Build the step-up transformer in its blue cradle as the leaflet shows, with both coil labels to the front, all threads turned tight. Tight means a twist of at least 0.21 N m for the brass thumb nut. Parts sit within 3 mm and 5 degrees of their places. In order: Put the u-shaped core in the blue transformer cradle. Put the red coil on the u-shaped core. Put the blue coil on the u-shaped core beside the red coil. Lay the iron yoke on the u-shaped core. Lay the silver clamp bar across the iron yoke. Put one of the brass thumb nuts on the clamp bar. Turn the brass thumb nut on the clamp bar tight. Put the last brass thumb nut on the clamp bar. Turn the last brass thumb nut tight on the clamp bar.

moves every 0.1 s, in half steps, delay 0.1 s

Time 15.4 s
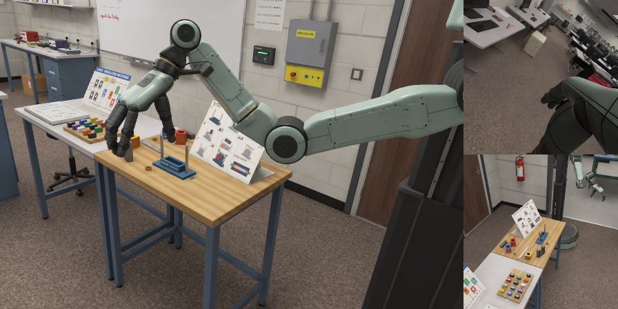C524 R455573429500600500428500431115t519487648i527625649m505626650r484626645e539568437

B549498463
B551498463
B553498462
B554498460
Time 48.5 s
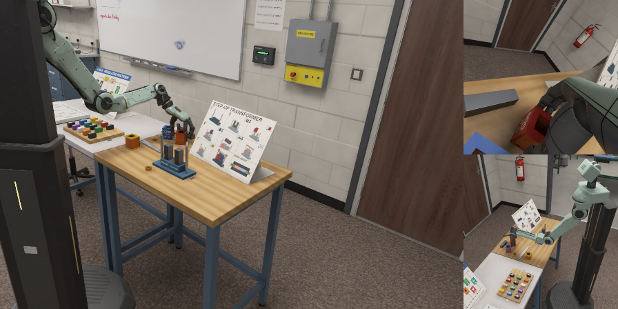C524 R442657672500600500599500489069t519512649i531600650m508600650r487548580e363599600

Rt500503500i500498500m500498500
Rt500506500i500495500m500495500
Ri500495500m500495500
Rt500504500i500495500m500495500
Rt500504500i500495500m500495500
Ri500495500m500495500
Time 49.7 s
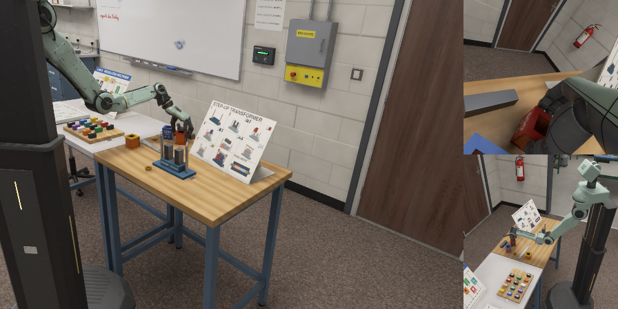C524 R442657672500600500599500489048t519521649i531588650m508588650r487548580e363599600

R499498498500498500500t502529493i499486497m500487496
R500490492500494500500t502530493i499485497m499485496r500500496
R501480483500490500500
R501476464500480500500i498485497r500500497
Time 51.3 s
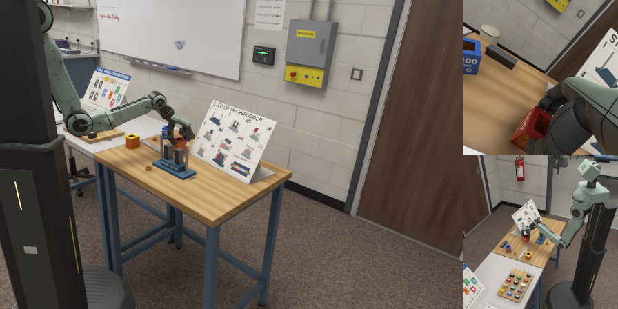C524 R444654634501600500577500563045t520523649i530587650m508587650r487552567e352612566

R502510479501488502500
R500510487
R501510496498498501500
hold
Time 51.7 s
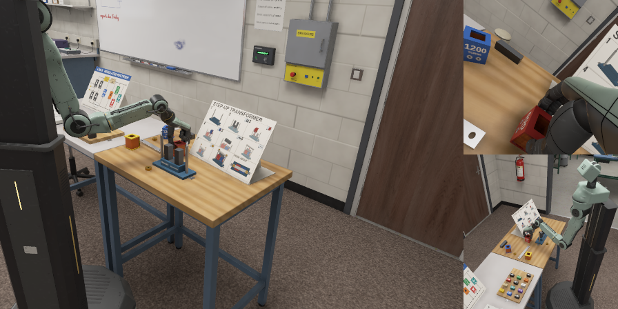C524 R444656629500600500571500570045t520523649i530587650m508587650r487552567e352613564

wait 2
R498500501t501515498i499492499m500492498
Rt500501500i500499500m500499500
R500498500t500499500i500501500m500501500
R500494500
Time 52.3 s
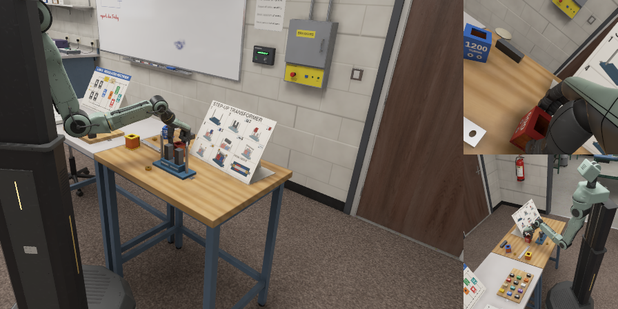C524 R444657629500600500571500571047t520521649i530588650m508588650r487552567e352613564

R500482500t500500499i500501500m500501500
R500470500500502500500i500501500m500501500
R500464500500512500500t500497500i500505500m500505500r500500501
R500460500502526499500t500494500i500509499m500508499r500498505
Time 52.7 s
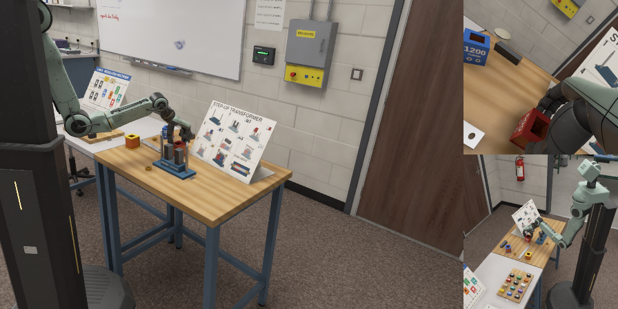C524 R444653629500600499572501569053t519519648i531591650m508591651r487552567e352613565

R498470501500542500500t500491500i500511499m500512499r500499506
R500484500498554501500t500494500i500507500m500507500r500499506
R501490502498558501500t500498500i500502500m500502500r500499506
R501494502499560498500r500498505
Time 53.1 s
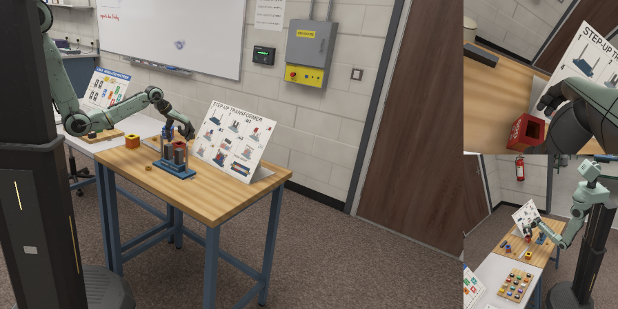C524 R444647629499600500592501540071t519511648i531602650m508602650r487551574e351613566

R500496500499562498500i500499500r500498504
R500496500498562501500
R501498502498560501500r500500502
R501500502498560501500r500500501
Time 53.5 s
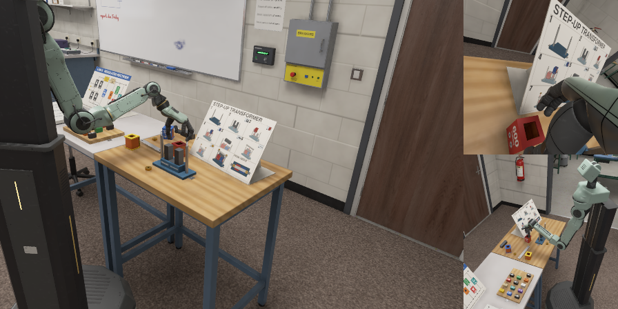C524 R445646629500600500600500493070t519512648i531600650m508601650r487548579e352612571

R500502500498562501500
R501500502498560501500
R501502502498552501500
R502504499498546501500
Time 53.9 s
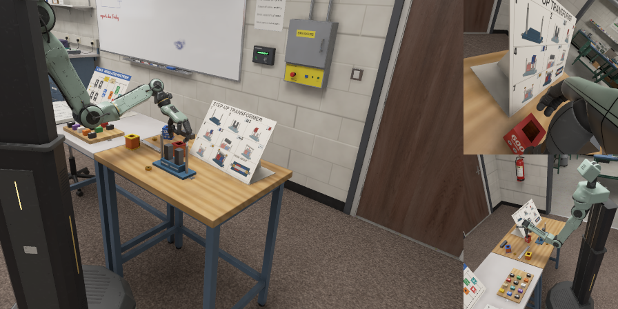C524 R445646630500600500586500449069t519512648i531600650m508601650r487548580e357608580

R500508500498536501500
R498510501499526502500
R500506500501514502500
R500500500500504500500
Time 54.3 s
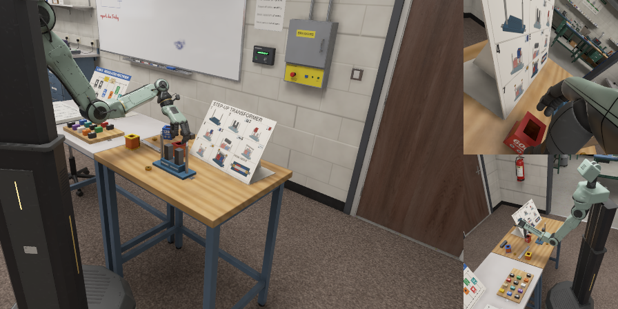C524 R445647630500600500571500429069t519512648i531600650m508601650r487548580e362605586

hold
R500500500
R502502499
R505508503500504500500
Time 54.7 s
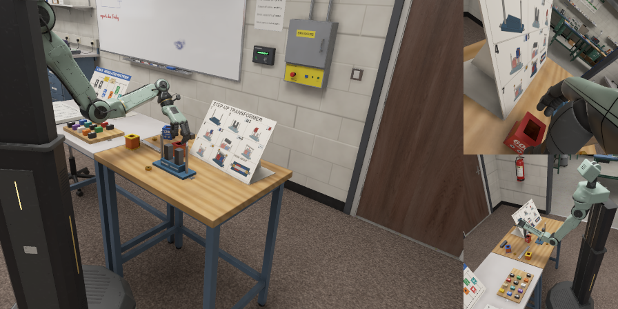C524 R445647630500600500570500429069t519512648i531600650m508601650r487548580e362604587

R507518504500508500500
R506526505
R502530501
R500526500
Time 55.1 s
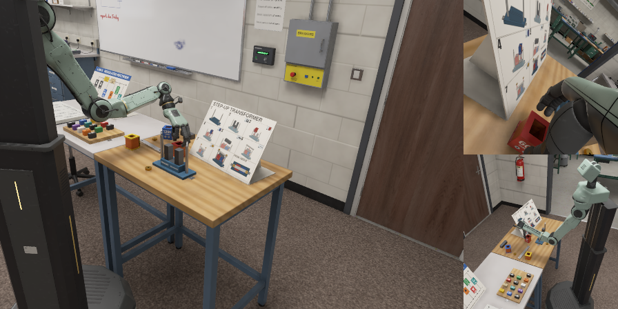C524 R446652630500600499568500426069t519512648i531600650m508601650r487548580e364604588

R498522499
R498518501
R500514500
R500508500
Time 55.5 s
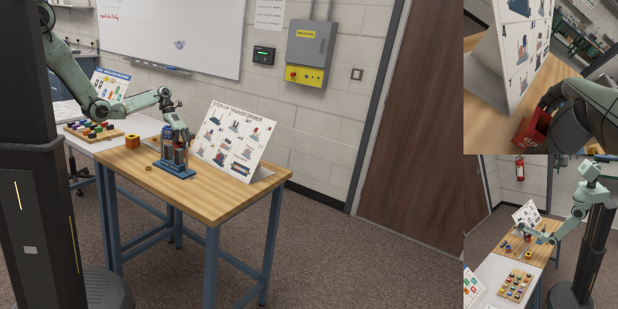C524 R446657630500600499568500427069t519512648i531600650m508601650r487548580e363604588

R500502500
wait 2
Rt500502500i500498500m500498500
Rt500506500i500495500m500495500
Ri500495500m500495500
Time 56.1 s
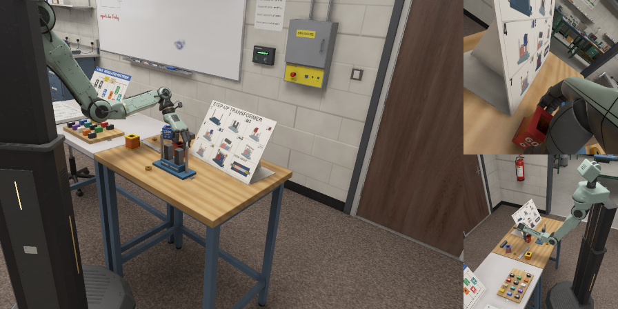C524 R446657630500600500568500427068t519513648i531599650m508599650r487548580e363604588

Rt500505500i500495500m500495500
Rt500504500i500495500m500495500
Rt500504500i500495500m500495500
Ri500495500m500495500
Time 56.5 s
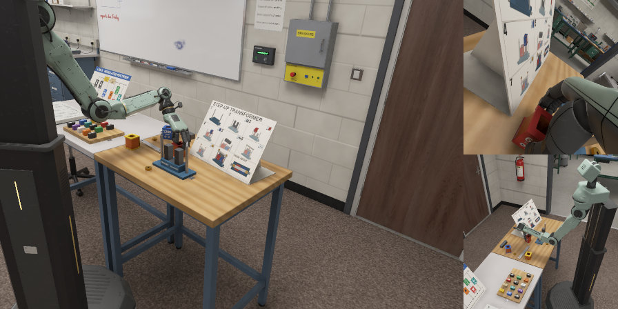C524 R446657630500600500568500427054t520519648i531593650m508593650r487548580e363604588

Rt500504500i500495500m500495500
Ri500498500m500498500
Rt501515498i499494499m500494498r500500497
Rt502526495i499489498m499489496r500500496
Rt502529494i499487498m499487496
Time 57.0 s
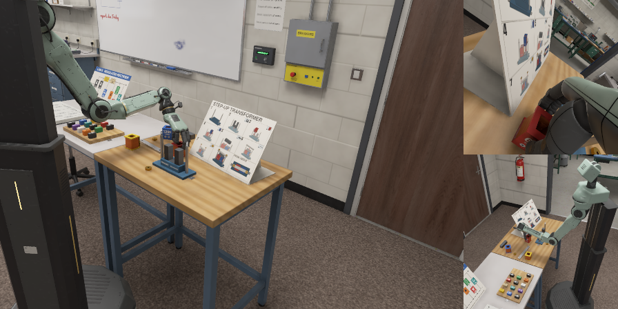C524 R446657630500600500568500427049t519522649i530590650m508590650r487549578e363604588

R500498500t502530493i499485497m499485496r500500497
R499486496500496500500r500500497
R498470492500490500500r500500497
R495454485500480500500i499485497r500500497
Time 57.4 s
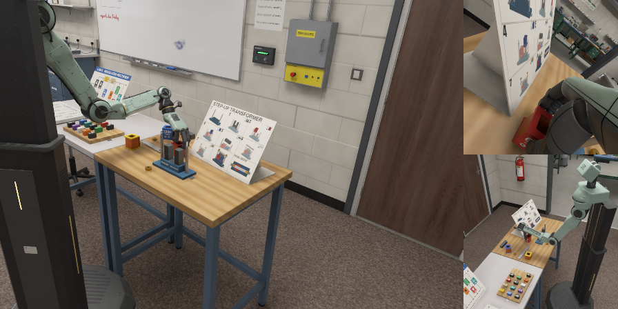C524 R446656630500600500570500428047t519522649i531589650m508589650r487549574e363604587

R492442475500468500500r500501497
R491434465502456499500
R491432459500448500500r500501497
R491430457500444500500
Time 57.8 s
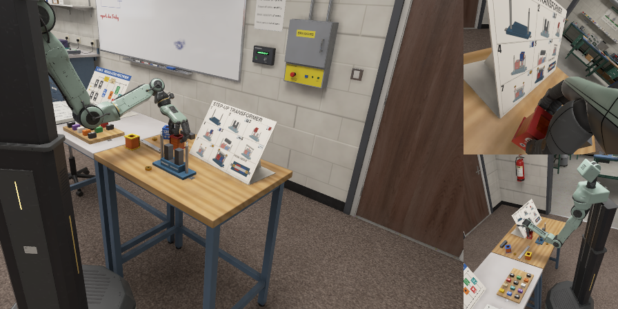C524 R444643624500600500587500451047t519522649i531589650m508589650r487549571e357608579

R489430457500440500500
R488430455500438500500r500502498
R488432455500440500500
R488434455500440500500
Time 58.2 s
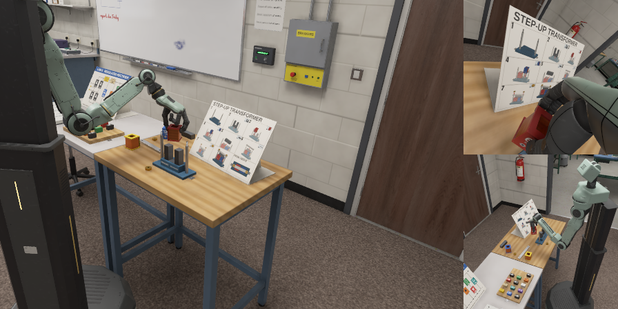C524 R442627614500600501600500495047t519522649i531589650m508589650r487551568e351612568

R490438455500440500500
R490448455500440500500
R490458455500440500500
R490476455500438500500
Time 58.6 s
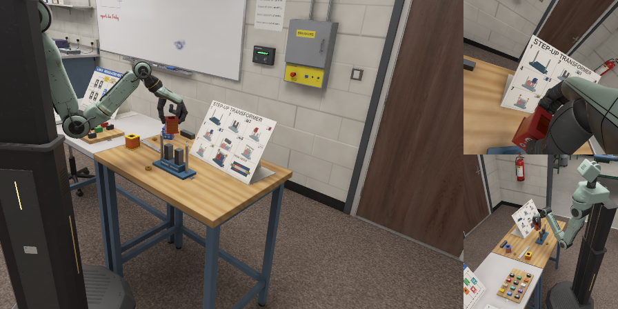C524 R440615604501600501591499541047t519522649i531589650m508589650r487552567e352613562

R489498457499440502500
R492530467499454502500
R495556478501470502500
R496560489501484502500
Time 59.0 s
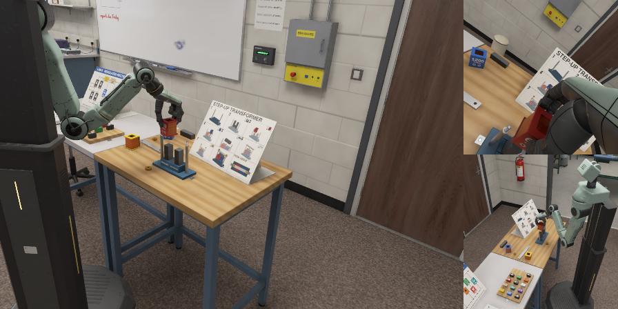C524 R438618596501600501568499573047t519522649i531589650m508589650r487552567e354613558

R496548495500494500500
R498526499
R500508500
hold
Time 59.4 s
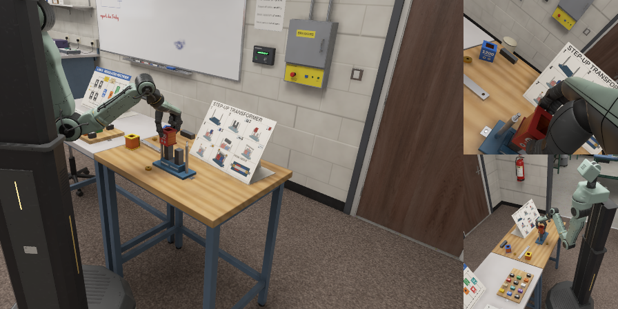C524 R438627595500600501564499577047t519522649i531589650m508589650r487552567e349614556

R500498500
hold
R499500502498498499500
R499502504496498499500
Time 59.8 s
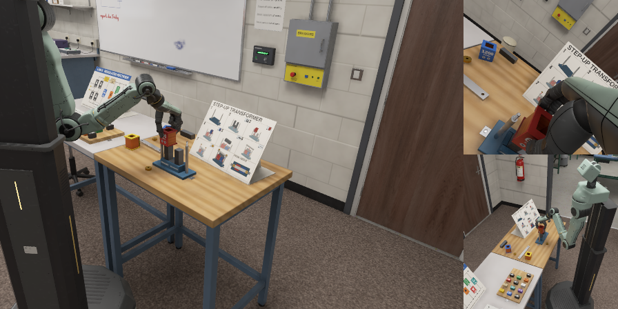C524 R438627595500600501564499577047t519522649i531589650m508589650r487552567e349614556

R501504502
R500506500
R499508498
R499508498
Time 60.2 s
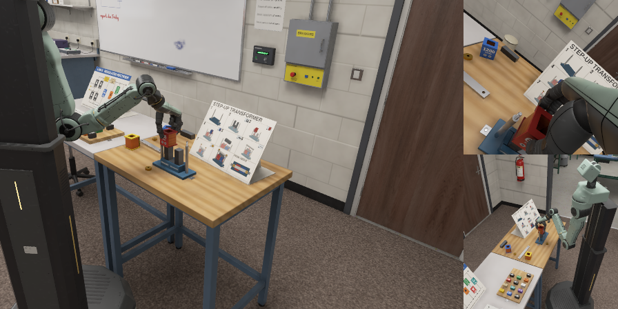C524 R438629595500600499563501577047t519522649i531589650m508589650r487552567e349614556

R500506500
R498506501
R498508501
R500508500
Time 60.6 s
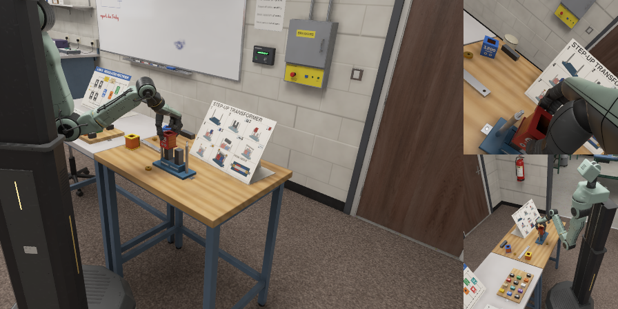C524 R438631595500600499563501577047t519522649i531589650m508589650r487552567e348614556

hold
hold
hold
R498508501
R498522501
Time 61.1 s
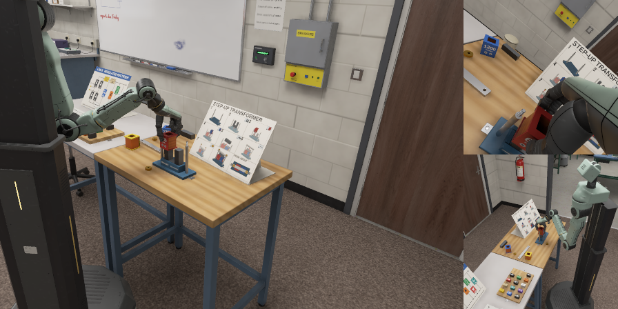C524 R438632595500600499563501577047t519522649i531589650m508589650r487552567e347614556

R499530498
R499532498
R500532500
R500528500
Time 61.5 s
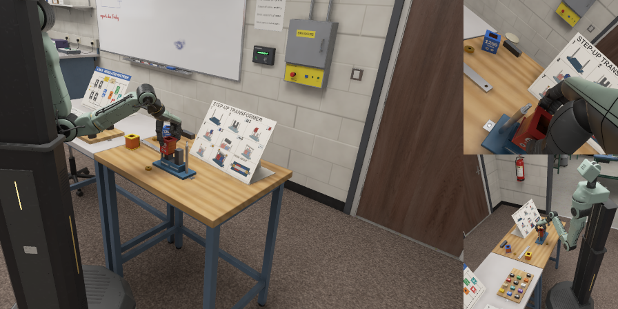C524 R438639595500600499563501577047t519522649i531589650m508589650r487552567e344615555

R498524501t504530493i498485497m500485496
R498520501
R500514500
R499508498
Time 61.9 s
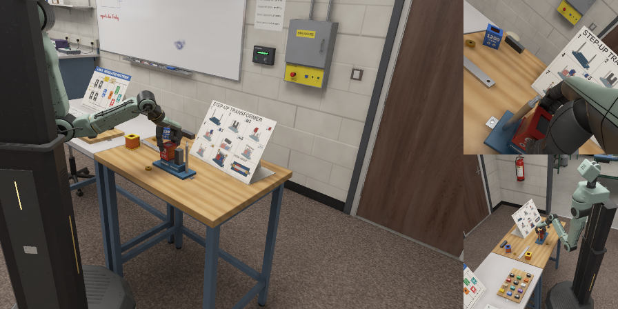C524 R438645595500600499563501577047t520522649i530589650m508589650r487552567e342615555

R499502498
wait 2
R500502500t501515497i499492499m500493498
R500500500t500501500i500499500m500499500
Rt500499500i500501500m500501500
R500496500
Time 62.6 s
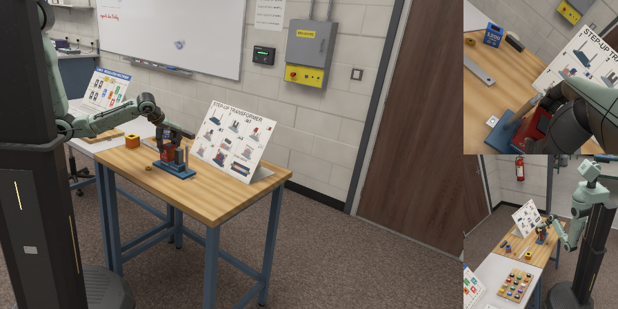C524 R438646595501600499563500577050t520521649i530590650m508589650r487552567e341615555

R500484500t500500499i500501500m500501500
R500470500t500499500i500501500m500501500
R499454502500498500500t500496500i500505500m500505500r500500501
R498438507t500493500i500508500m500508499r500498506
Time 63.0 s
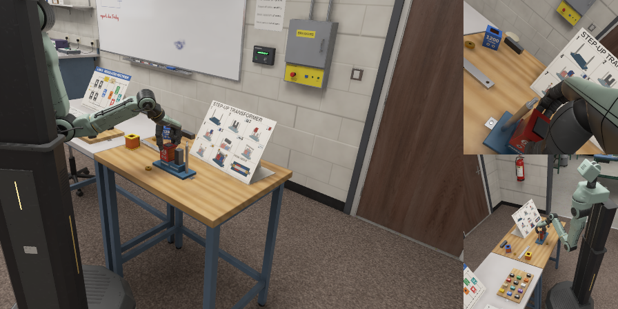C524 R438642595501600499563500577055t520518649i530592650m508592651r487552567e343615555

R496428520500496500500t499492500i500509500m500509499r500496508
R493426540500492500500t499496500i500505500m500505500r500497508
R487440567501488502500i500501500r500499506
R485460588501484502500r500500504
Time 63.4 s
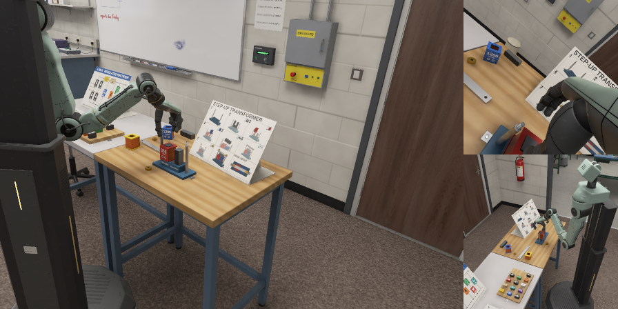C524 R437626602502600499560500580070t520511649i530601650m508601650r487548576e349614557

R482484600501482502500
R481502602501482502500r500500502
R481516602501482502500
R482524600502482501500
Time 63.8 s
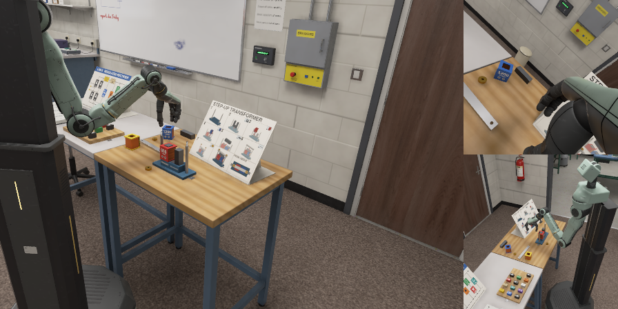C524 R432623624500600498548501588069t519512649i530600650m508600650r487548579e356612564

R482530598504482499500
R482532598502482499500
R482534598502482499500
R483536595502482499500
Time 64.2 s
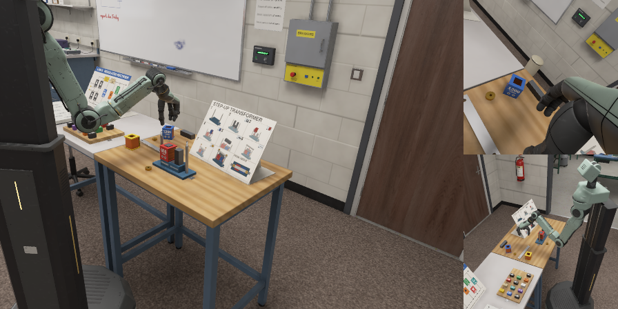C524 R428630646500600498536502593069t519512649i530600650m508600650r487548580e358610571

R483538595502482501500
R481538596504482501500
R481538594504484499500
R482538591502484499500
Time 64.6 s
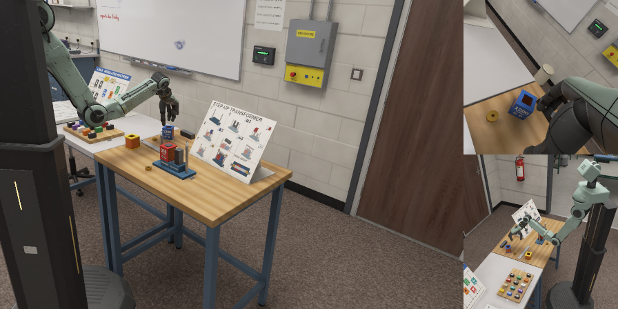C524 R424638667500600499522502598069t519512649i530600650m508600650r487548580e362607581

R485536582502484499500
R488532571504488499500
R491528553504492499500
R494522535502494499500
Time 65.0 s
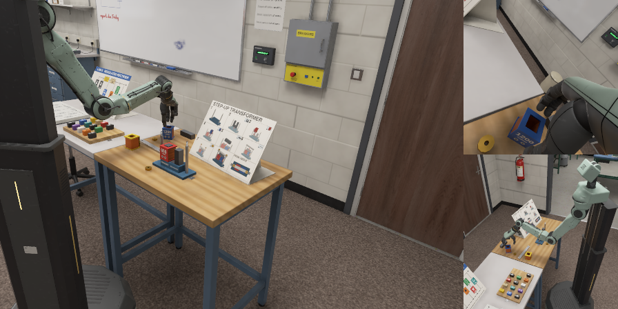C524 R420645685500600498512502599069t519512649i530600650m508600650r487548580e365602591

R497514518502496499500
hold
hold
hold
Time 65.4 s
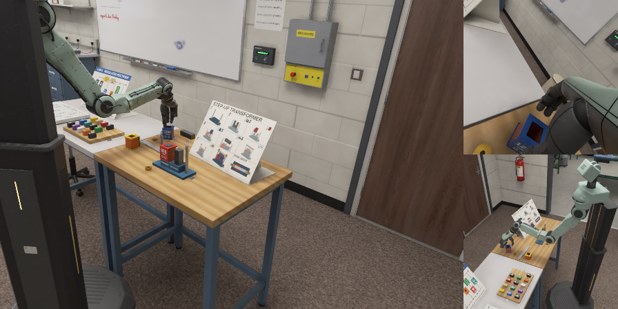C524 R420648688500600499509501600069t519512649i530600650m508600650r487548580e366600594

R502510499502500501500
R504520499
R502526499502502499500
R500528500
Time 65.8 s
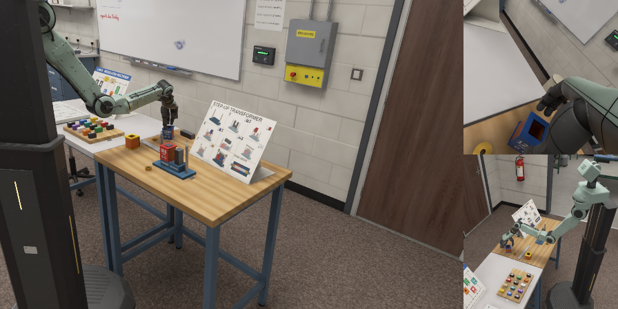C524 R420651688499600500510500600069t519512649i530600650m508600650r487548580e366600593

R499526498
R500522500
R500516500
R500512500
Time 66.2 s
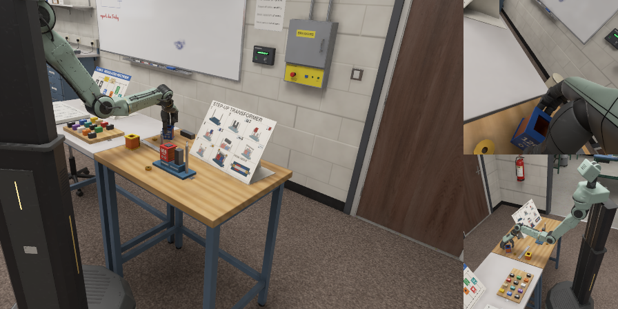C524 R420656688500600501510499599069t519512649i530600650m508600650r487548580e366601592

hold
hold
hold
Rt500504500i500497500m500496500
Rt500505500i500495500m500495500
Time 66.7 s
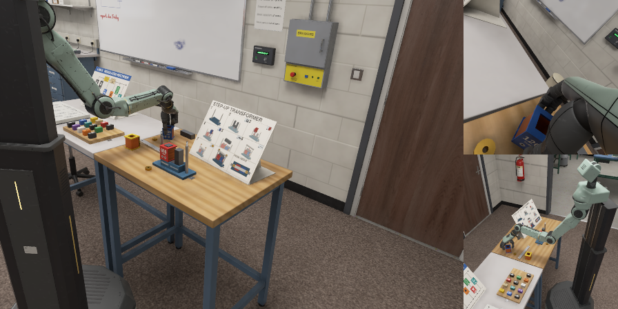C524 R420657688500600501510499599069t519512649i530600650m508600650r487548580e366601592

Rt500505500m500495500
Rt500504500i500495500m500495500
Rt500504500i500495500m500494500
Rt500504500i500495500m500494500
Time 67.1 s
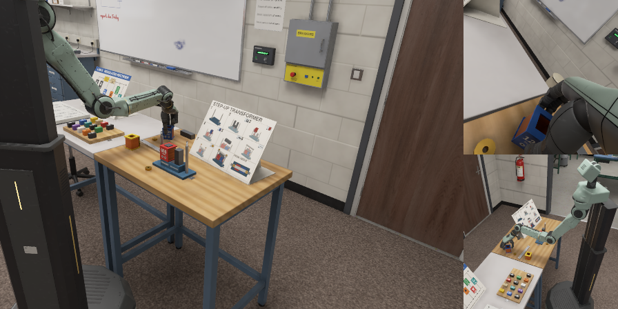C524 R420657688500600501510499599058t520517649i530595650m508595650r487548580e366601592

Rt500504500i500495500m500494500
Rt500504500i500494500m500500499
Ri500498500m500497499
Rt501515498i500494499m500492498r500501497
Rt502526494i499488497m499486496r500500496
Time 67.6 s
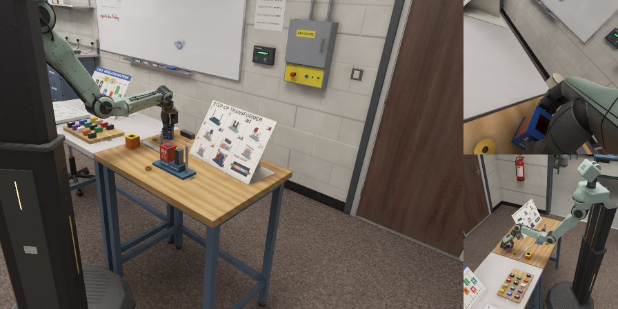C524 R420657688500600501510499599050t520520649i530590650m508590650r487548580e366601592

Rt502529493i499486497m499485496
R499494496t502530493i499484497m499484496r500500497
R501482489r500500497
R507470477500504500500r500500497
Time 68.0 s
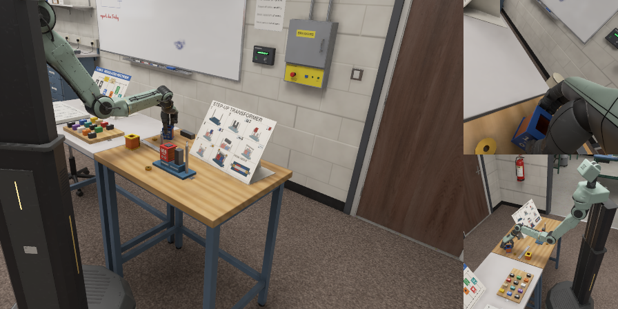C524 R420657687500600501510499599047t520522649i531588650m508589650r487549575e365601592

R512466459500508500500r500500497
R517462440500510500500r500501497
R523460424500512500500
R525462413501514502500r500501497
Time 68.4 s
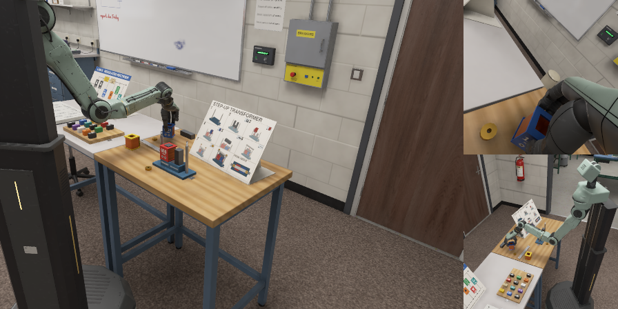C524 R424649677500600501516499599047t520522649i531588650m508588650r487549571e364604586

R527466406499514502500
R529466403498514501500
R529466403498516501500r500501498
R529466403498516501500
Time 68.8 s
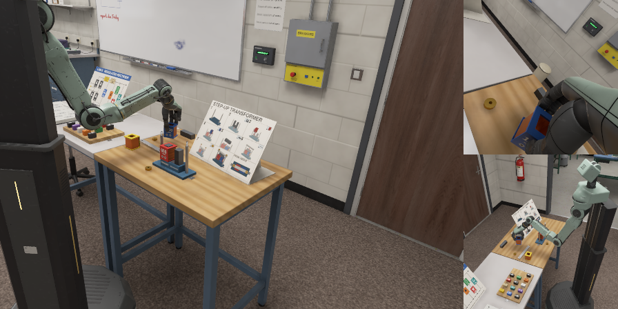C524 R430642656500600502527498596047t520522649i531588650m508588650r487550569e361608576

R529466403498514501500
R528468401498514501500
R528468401498516501500
R528468401496516501500
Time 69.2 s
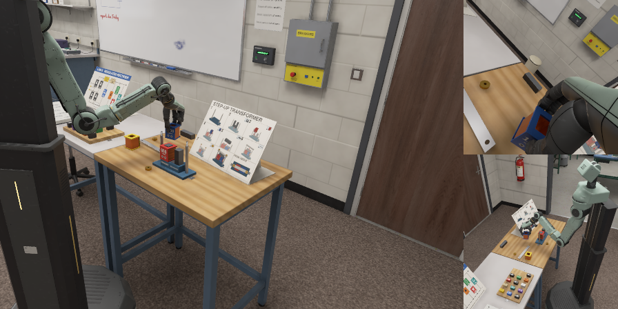C524 R437635634500600502539498592047t520522649i531588650m508588650r487551567e359610568

R529466403496516501500
R529466403498516501500
R529468403498516501500
R529470403498514501500
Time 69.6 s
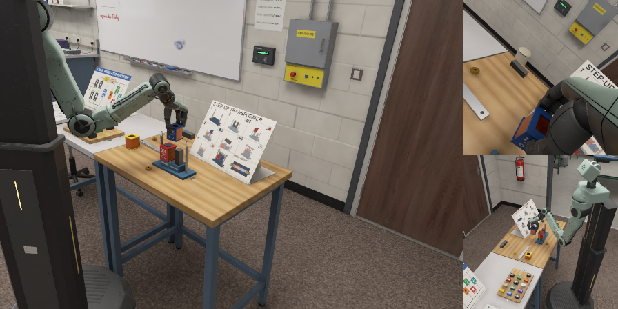C524 R443628612500600501550499587047t520522649i531588650m508588650r487551567e359611562

R529472403498514501500
R528480408498514501500
R525490417498514501500
R520504435498510499500
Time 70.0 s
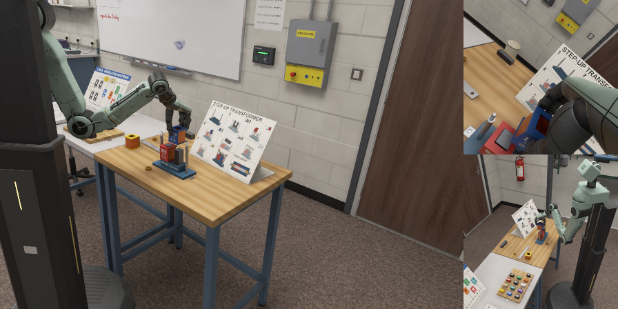C524 R449624592499600501559499581047t520522649i531588650m508588650r487551567e362611557

R512518459498506499500
R506520479498504501500
R502510493
hold
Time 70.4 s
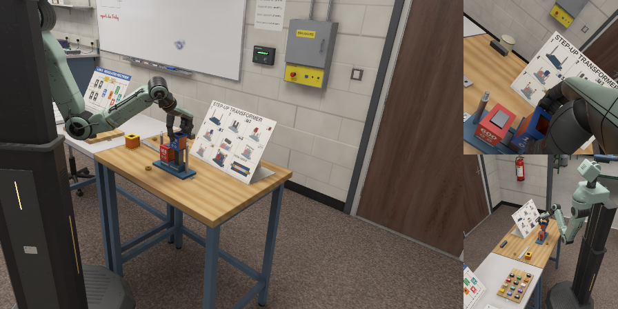C524 R452627584499600501563500578047t520522649i531588650m508588650r487551567e361611554

hold
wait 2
R501498502
R501500502501498498500
R501504502
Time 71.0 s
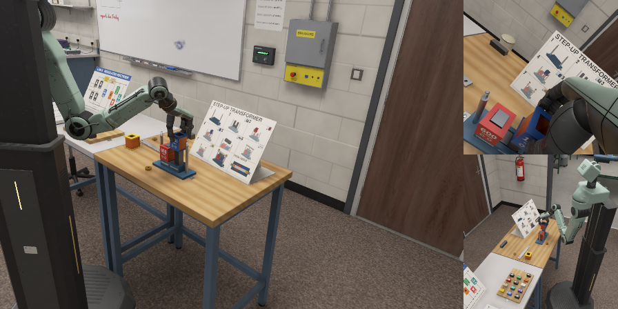C524 R452627584499600500563500578047t520522649i531588650m508588650r487551567e361611554

R500508500
R500508500
R499506498
R500508500
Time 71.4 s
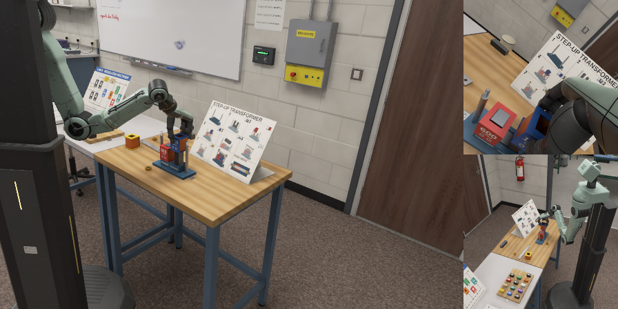C524 R452629584500600501562499578047t520522649i531588650m508588650r487551567e360611554

R498508501
R498506501
R500504500
hold
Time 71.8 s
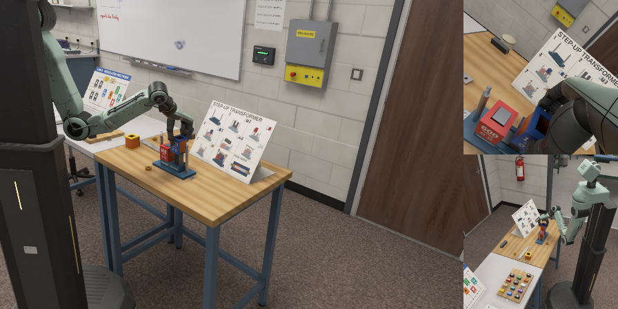C524 R452631584500600501562499578047t520522649i531588650m508588650r487551567e359611554

hold
R498498501
hold
hold
R500508500
